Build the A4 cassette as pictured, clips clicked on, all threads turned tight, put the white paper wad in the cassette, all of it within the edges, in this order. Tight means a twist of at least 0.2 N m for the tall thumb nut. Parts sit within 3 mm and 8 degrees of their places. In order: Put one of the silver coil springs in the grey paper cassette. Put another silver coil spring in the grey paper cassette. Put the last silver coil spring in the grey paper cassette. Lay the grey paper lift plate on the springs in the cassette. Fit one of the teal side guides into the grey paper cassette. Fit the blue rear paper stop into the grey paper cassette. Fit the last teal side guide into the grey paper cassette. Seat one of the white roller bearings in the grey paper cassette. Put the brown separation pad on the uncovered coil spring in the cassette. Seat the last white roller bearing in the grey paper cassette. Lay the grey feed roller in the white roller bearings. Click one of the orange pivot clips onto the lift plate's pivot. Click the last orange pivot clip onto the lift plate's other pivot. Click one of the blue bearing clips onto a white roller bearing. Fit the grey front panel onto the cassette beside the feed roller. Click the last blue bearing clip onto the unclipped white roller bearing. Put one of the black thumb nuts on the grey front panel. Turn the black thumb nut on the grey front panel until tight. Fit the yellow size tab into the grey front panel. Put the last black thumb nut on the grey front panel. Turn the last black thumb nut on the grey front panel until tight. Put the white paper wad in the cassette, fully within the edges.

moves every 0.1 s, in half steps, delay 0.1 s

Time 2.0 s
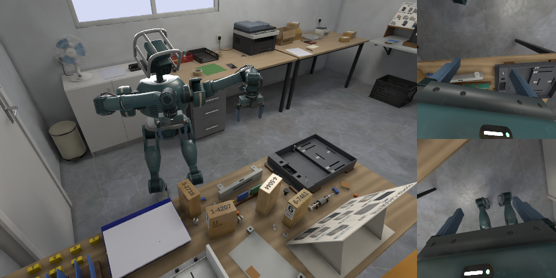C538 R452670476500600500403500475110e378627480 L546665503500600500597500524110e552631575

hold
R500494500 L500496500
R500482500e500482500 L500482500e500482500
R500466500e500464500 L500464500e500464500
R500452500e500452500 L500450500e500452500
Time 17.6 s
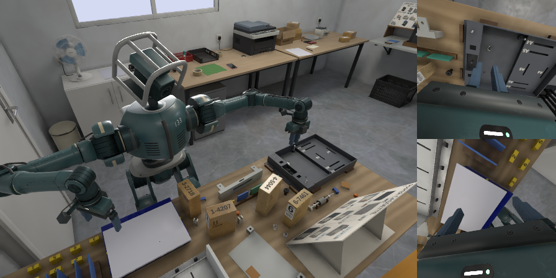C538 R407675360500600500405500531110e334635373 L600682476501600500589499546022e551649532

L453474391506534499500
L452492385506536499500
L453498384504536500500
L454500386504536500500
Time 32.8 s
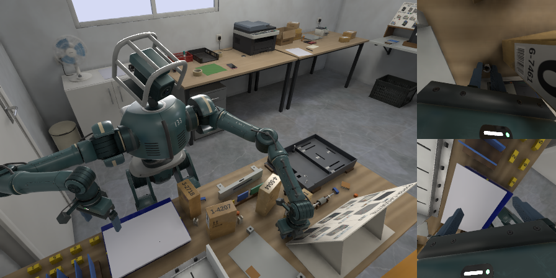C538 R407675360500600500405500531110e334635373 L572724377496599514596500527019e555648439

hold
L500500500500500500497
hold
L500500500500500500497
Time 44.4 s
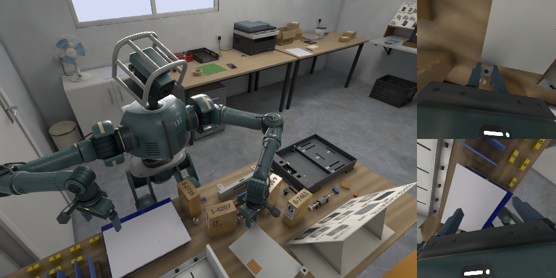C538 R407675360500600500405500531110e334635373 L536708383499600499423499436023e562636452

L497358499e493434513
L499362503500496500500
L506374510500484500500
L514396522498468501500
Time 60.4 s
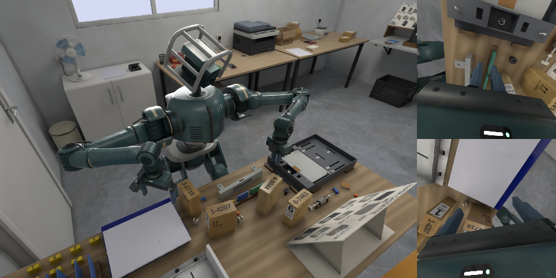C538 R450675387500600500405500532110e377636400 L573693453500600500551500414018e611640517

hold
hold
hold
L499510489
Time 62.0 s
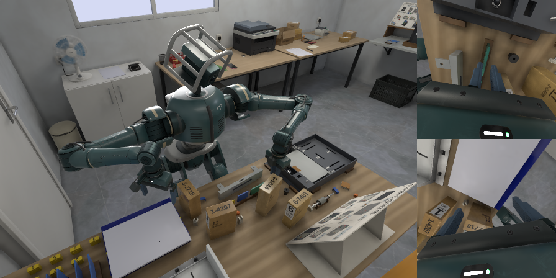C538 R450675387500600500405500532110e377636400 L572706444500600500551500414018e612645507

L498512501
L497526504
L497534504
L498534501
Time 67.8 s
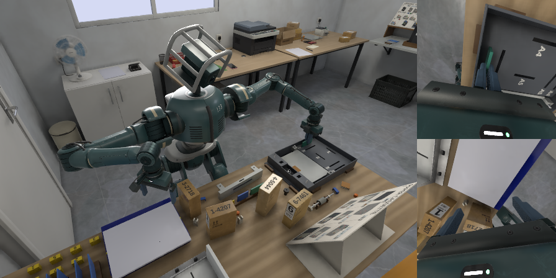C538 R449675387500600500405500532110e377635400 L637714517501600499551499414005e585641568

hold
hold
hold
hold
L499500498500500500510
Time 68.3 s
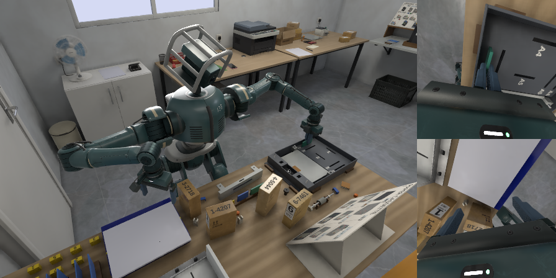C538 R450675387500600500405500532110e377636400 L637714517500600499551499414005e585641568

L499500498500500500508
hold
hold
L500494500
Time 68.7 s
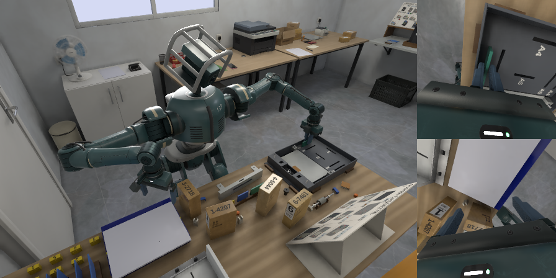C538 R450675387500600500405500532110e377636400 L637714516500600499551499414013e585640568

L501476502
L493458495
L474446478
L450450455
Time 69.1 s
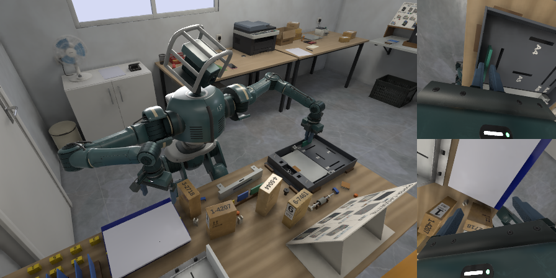C538 R450675387500600500405500532110e377636400 L637710516500600499551499414013e584640569

L423470428e505504497
L405490411e516502484
L396498405e529502474
L396500405e539502462
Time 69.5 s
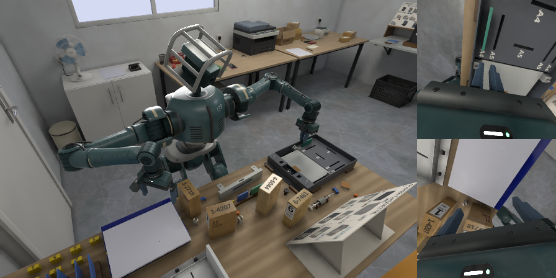C538 R450675387500600500405500532110e377636400 L622703503501600499551499414013e585640568

L398498404e550504447
L395498403500500500503e559504430
L394498401
L395498403
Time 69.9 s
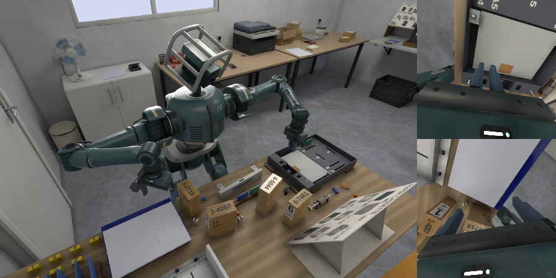C538 R450675387500600500405500532110e377635400 L598702480501600500551499414016e599641553

L395498403
L394498401
L395498403e544506340
L393498402e526504330
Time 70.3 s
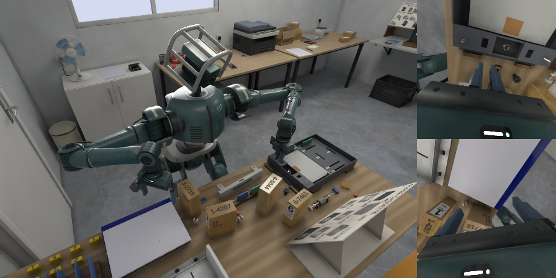C538 R450675387500600500405500532110e377635400 L579702463501600500551500414016e609642532

L393498404e506498327
L393498404
L395498403
L396498405498500501503
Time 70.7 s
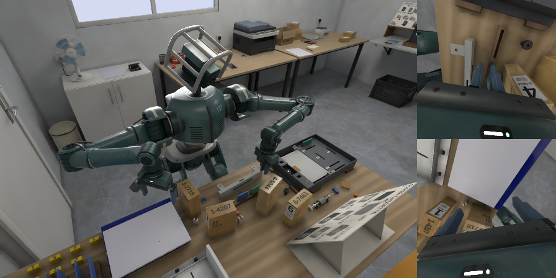C538 R450675387500600500405500532110e377636400 L557701443501600501551500414016e611643495

L397500406
L412506421
L444520449
L476528474
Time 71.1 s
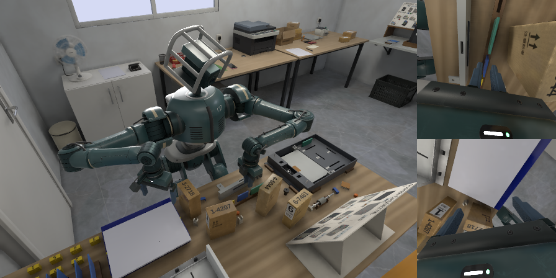C538 R450675387500600500405500532110e377636400 L536701425501600501551500414019e598644466

L494522490
L498512497
hold
hold
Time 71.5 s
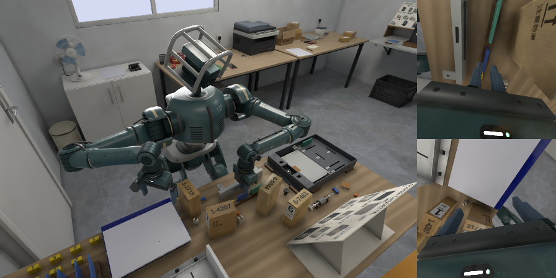C538 R450675387500600500405500532110e377636400 L533706421501600500551500414019e595647462

hold
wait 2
L501512502501500502500
L501526502
L501534502e502512503
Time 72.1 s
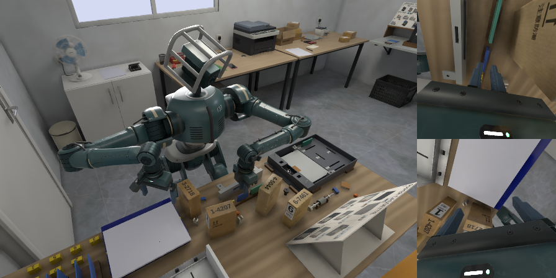C538 R450675387500600500405500532110e377636400 L533706421500600500551500414019e596647462

L499536503501500502500e498512501
L499532503
L501528502
L500516500
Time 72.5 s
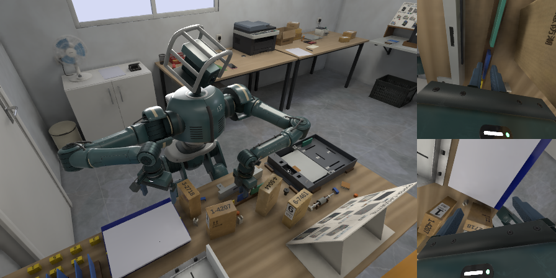C538 R450675387500600500405500532110e377636400 L533714422499600501551501414019e596650463

L500506500
hold
L500500500500500500481
hold
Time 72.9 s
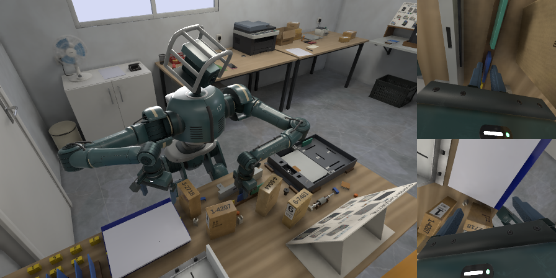C538 R450675387500600500405500532110e377636400 L533716422499600501551501414019e596651463

hold
hold
hold
hold
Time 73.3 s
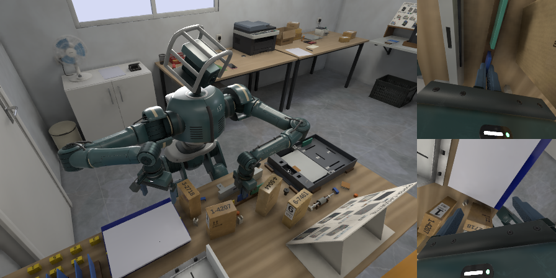C538 R450675387500600500405500532110e377636400 L533716422499600501551501414005e595651463

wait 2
L500484500
L500464500
L500436500
L505418504500498500500
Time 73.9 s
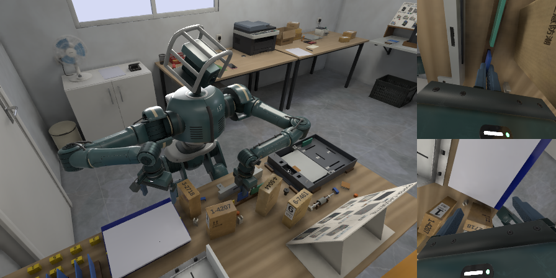C538 R450675387500600500405500532110e377636400 L533711422499600501551501414005e596650463

L529414516500490500500
L558426534500480500500
L587458552500472500500
L603486561502466499500e555488614
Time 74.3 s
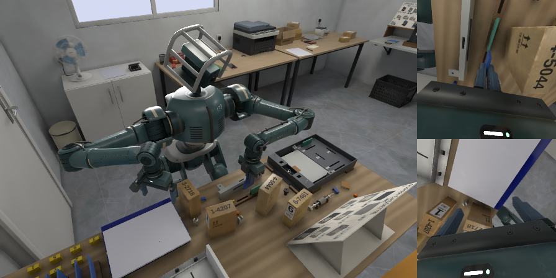C538 R450675387500600500405500532110e377636400 L541694427499600500559501419005e600642469

L610500565502464499500e551494627
L610500565502464499500e537498633
L611500567502464499500e525502635
L611502567502464499500e511502634
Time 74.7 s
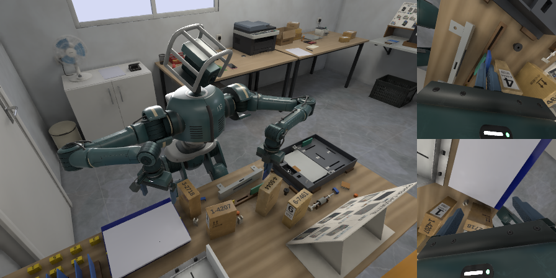C538 R450675387500600500405500532110e377635401 L563694440499600500578501437005e611640495

L610500565500462500500e499500629
L610500565499462498500e489500620
L611500567501464497500e482500611
L611502567502464499500
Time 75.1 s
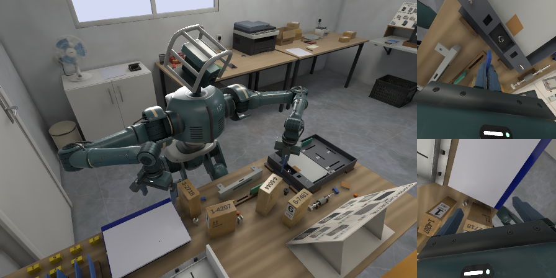C538 R450675387500600500405500532110e377636400 L586694454499600500592501460005e611641522

L608504566502464499500
L611506567502464499500
L610508565500464500500
L609512563500464500500
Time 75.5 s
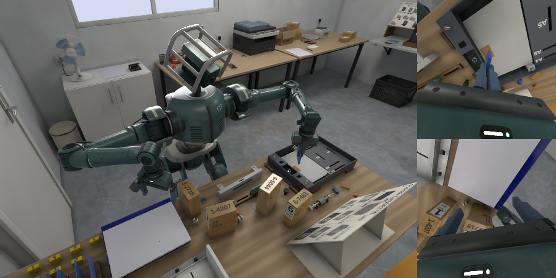C538 R450675387500600500405500532110e377636401 L609695467499600500599501485005e605641541

L607516564501464497500
L607518564501464497500
L607518564499464498500
L608518566500464500500
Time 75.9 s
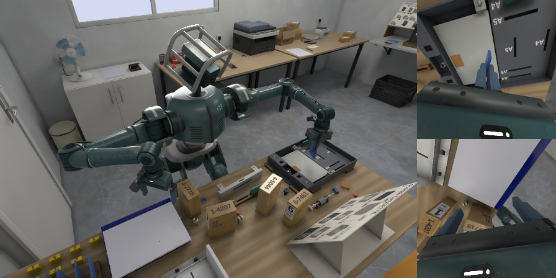C538 R450675387500600500405500532110e377636401 L632698481499600500599501511005e601641549

L609520563500464500500
L608520561501464497500
L605518561501464497500
L598518557501468497500
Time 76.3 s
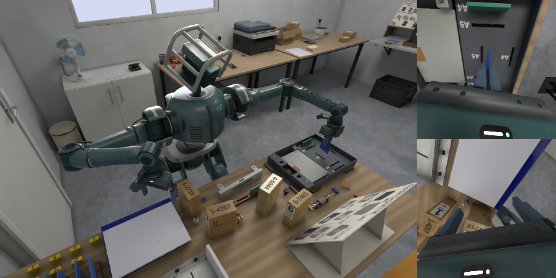C538 R450675387500600500405500532110e377636401 L654702495500600500593500537005e602641548

L570522539500476500500
L541526520500486500500
L517520506
L505510502501498497500
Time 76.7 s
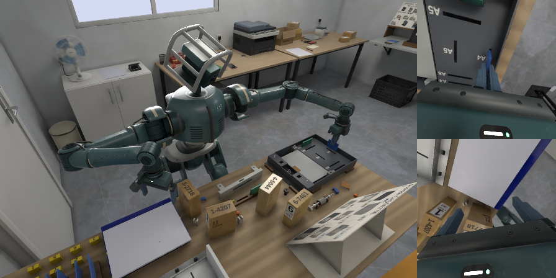C538 R450675387500600500405500532110e377636401 L668707502499600500586501550005e605642543

L502502499
hold
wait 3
L500502500
L500508500
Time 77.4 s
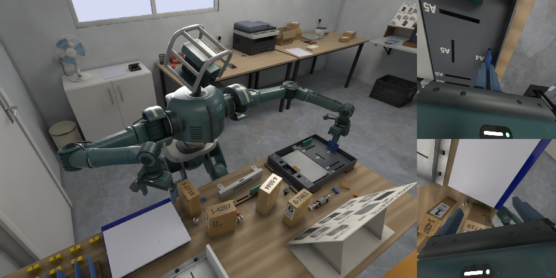C538 R450675387500600500405500532110e377635400 L668707502500600500586500551005e605642542

L500512500498500501500
L500512500
L500512500
L500512500499500498500
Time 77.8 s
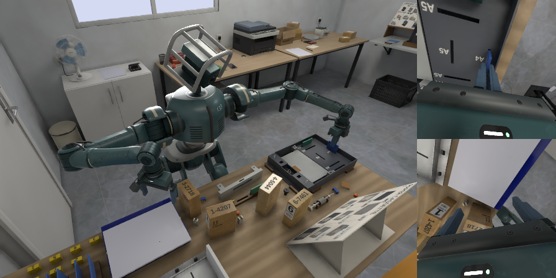C538 R450675387500600500405500532110e377635400 L668709502500600499586500551005e605642542

L500512500
L500510500
L500512500
L500512500
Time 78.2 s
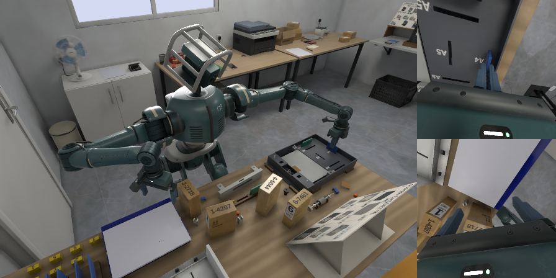C538 R450675387500600500405500532110e377635400 L668712502501600499586500551005e605643542

L500512500
L500512500
L500512500
L500500500
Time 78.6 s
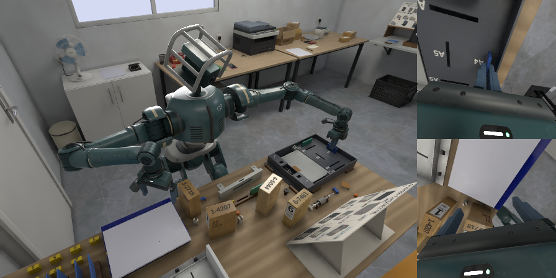C538 R450675387500600500405500532110e377635400 L668714502501600499586500551005e605643542

hold
hold
hold
hold
hold
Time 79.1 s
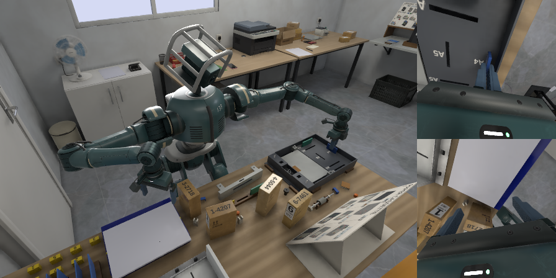C538 R450675387500600500405500532110e377636400 L668714502501600499586500551005e605643542

L500500500500500500510
L500500500500500500508
hold
hold
hold
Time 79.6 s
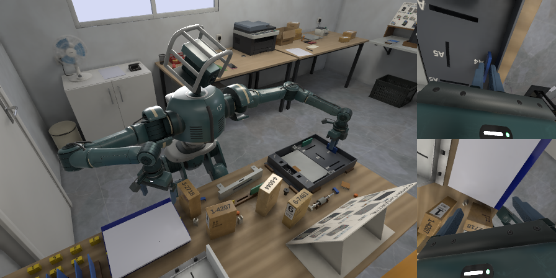C538 R450675387500600500405500532110e377635400 L668714502501600499586500551013e605643542

L500488500
L500470500
L489454492499494503500
L471444484497488506500
L445458467494478510500
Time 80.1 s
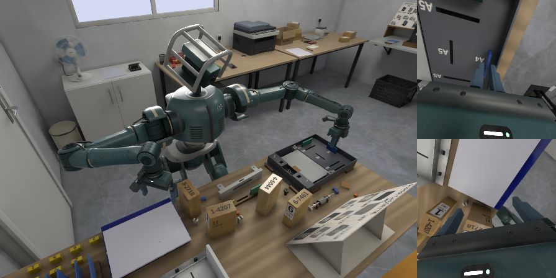C538 R450675387500600500405500532110e377635400 L667709502500600499585501552013e604642543

L420480451494466515500
L406498443495460519500
L401500441493460520500
L401500441494460522500
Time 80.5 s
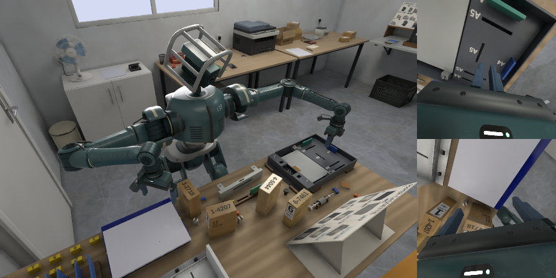C538 R450675387500600500405500532110e377635400 L652703493492599494572510569013e602641547

L401500441497460523503
L401502438498460524500
L401502438499460523500
L402500440499460523500
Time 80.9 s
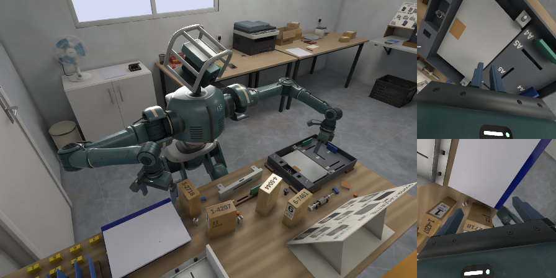C538 R450675387500600500405500532110e377635400 L629703479478597486543523587016e601640549

L401500441500460525500
L401500441501462527500
L401498438503462526500
L401498438504462528500
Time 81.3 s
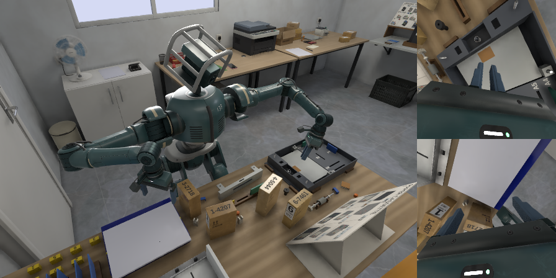C538 R450675387500600500405500532110e377635400 L611703468468593480517526595016e601640548

L402498440506462527500
L403500442507464528500
L402498440507466528500
L401498441509466529500
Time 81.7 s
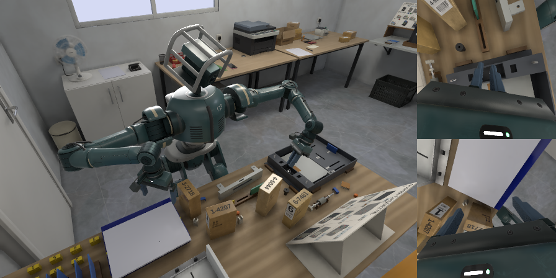C538 R450675387500600500405500532110e377635400 L591703456457586474486522596016e604642544

L403498442509466529503e520510457
L406500443509468529500
L409500443511470528500
L431512458510478522500
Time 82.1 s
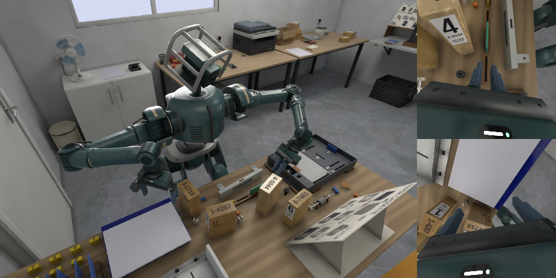C538 R450675387500600500405500532110e377635400 L570702444446578468460510591019e608645535

L462526478505486513500
L486526492
L496516497
hold
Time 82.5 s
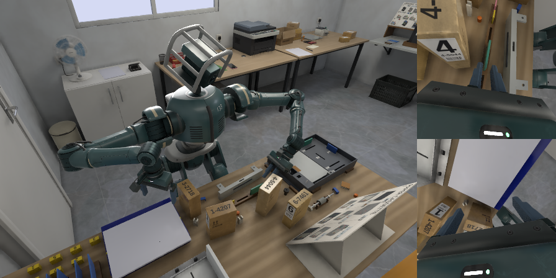C538 R450675387500600500405500532110e377635400 L560706438441573466449500586019e609648528

L500502500500500500500
hold
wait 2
L487514493501498502500
L474526487
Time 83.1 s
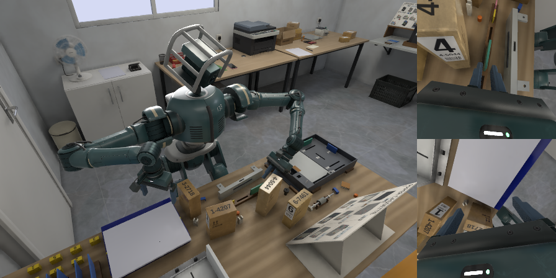C538 R450675387500600500405500532110e377635400 L560707438441573465449500586019e609649528

L470534483
L475530484
L485518490
L495506498
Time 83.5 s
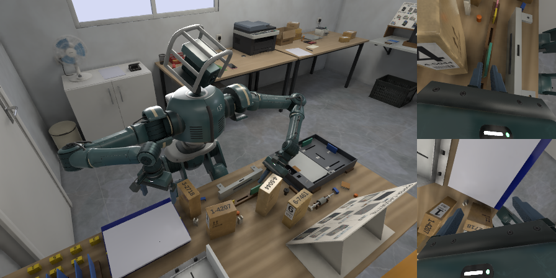C538 R450675387500600500405500532110e377635400 L555713435441573465449499586019e610652522

hold
L500500500500500500481
L500500500
hold
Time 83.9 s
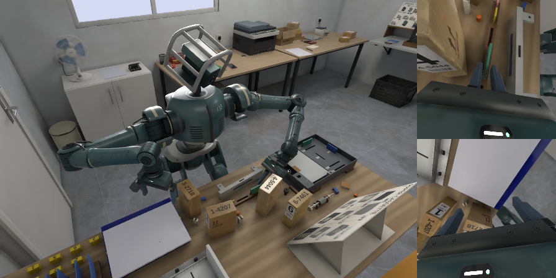C538 R450675387500600500405500532110e377635400 L554713434441573465448499586015e610652522

hold
hold
hold
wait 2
L500484500
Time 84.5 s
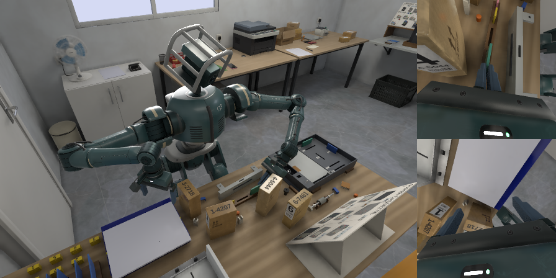C538 R450675387500600500405500532110e377635400 L554713434441573465448499586005e610652522

L503466501499502498500
L513452502496508493500
L527448508493516483500
L547456515488532470500
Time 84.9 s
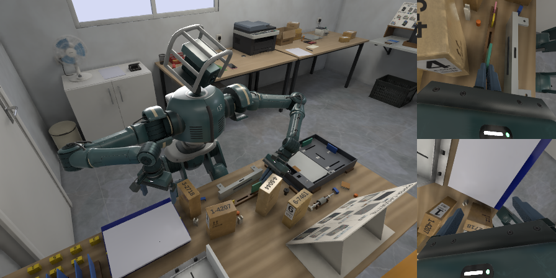C538 R450675387500600500405500532110e377635400 L556706435443575466452502588005e610650523

L565468518485544460500e501472513
L576476522486552458500
L576476522487554457500
L575476524491556459500
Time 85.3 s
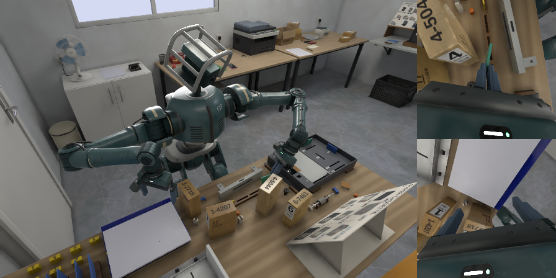C538 R450675387500600500405500532110e377635400 L571699439458587475491523597005e610644526

L574476523492556461500
L576476522495558462500
L577476523497560463500
L577476523501562465500
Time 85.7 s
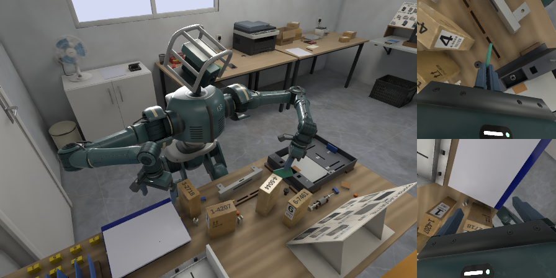C538 R450675387500600500405500532110e377635400 L587694444475596485538524589005e610642527

L575478524505562468500
L574480523508562470500
L576484522511564471500
L577488523514566472500
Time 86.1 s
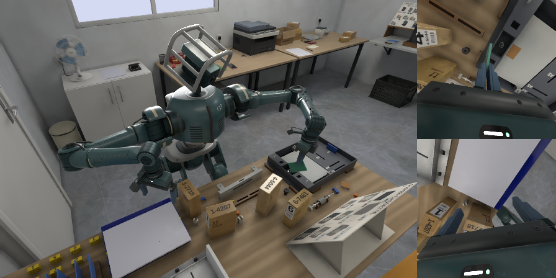C538 R450675387500600500405500532110e377635400 L601690449490599496573510568005e610641526

L577492523514566472500
Re498500501 L577496523518564474500e500490496
L577500523521564477500
L577502523525564479500
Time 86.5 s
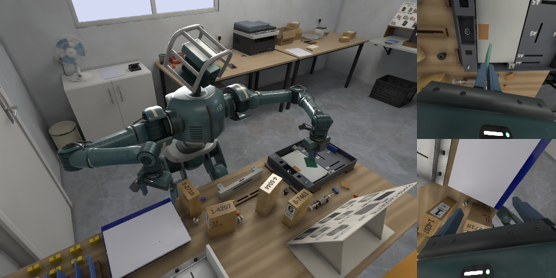C538 R450675387500600500405500532110e377635400 L617689454510599507596489527005e610640525

L577508523529562482500
L577514523531562482500
L576520522532562484500
L574526523535560485500
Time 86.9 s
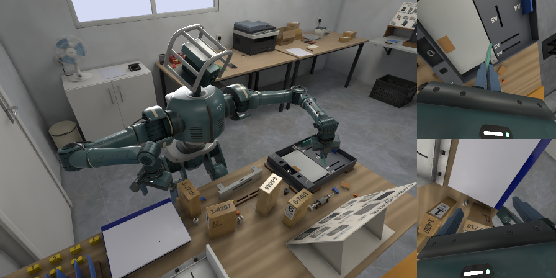C538 R450675387500600500405500532110e377635401 L634691458528594518595476479005e611640523

L574530523536558487500
L574532523540556489500
L574532523543554490500
L571532520543550492500
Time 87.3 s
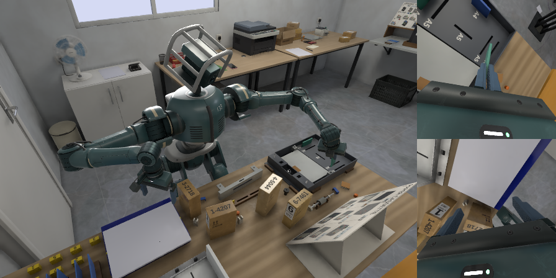C538 R450675387500600500405500532110e377635400 L649697463545585527575480437005e611642522

L567532517544546493500e504500482
L549532514534534495500e502500483
L529528507519520496500e501504490
L514522504509508500500e501506493
